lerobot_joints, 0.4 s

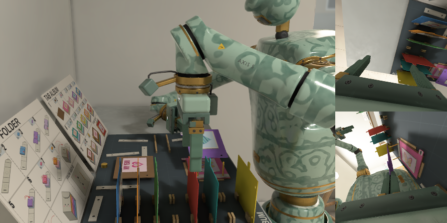R joints 60 53 -68 105 164 -80 27, 373 -99 893, -44 87 -23, 1 -25 -97, 1. L joints 102 76 -69 110 152 -141 90, 436 405 1021, 0 -1 -100, -1 -100 1, 110. Torso joints 240. Base. Camera 521 1000 1266, -6 -96 -26, -100 7 0
{"right_j1.pos": 60.2, "right_j2.pos": 53.5, "right_j3.pos": -68.3, "right_j4.pos": 105.4, "right_j5.pos": 164.3, "right_j6.pos": -79.7, "right_j7.pos": 27.4, "right_grip.pos": 1, "left_j1.pos": 102.0, "left_j2.pos": 76.1, "left_j3.pos": -68.7, "left_j4.pos": 109.9, "left_j5.pos": 152.4, "left_j6.pos": -141.0, "left_j7.pos": 89.6, "left_grip.pos": 100, "t1.pos": 240.0, "forward.pos": 0.0, "left.pos": 0.0, "turn_left.pos": 0.0}

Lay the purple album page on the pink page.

{"right_j1.pos": 59.7, "right_j2.pos": 51.4, "right_j3.pos": -68.7, "right_j4.pos": 106.0, "right_j5.pos": 161.7, "right_j6.pos": -77.0, "right_j7.pos": 27.7, "right_grip.pos": 0, "left_j1.pos": 102.0, "left_j2.pos": 76.1, "left_j3.pos": -68.7, "left_j4.pos": 109.9, "left_j5.pos": 152.4, "left_j6.pos": -141.1, "left_j7.pos": 89.6, "left_grip.pos": 100, "t1.pos": 240.0, "forward.pos": 0.0, "left.pos": -0.1, "turn_left.pos": 0.0}
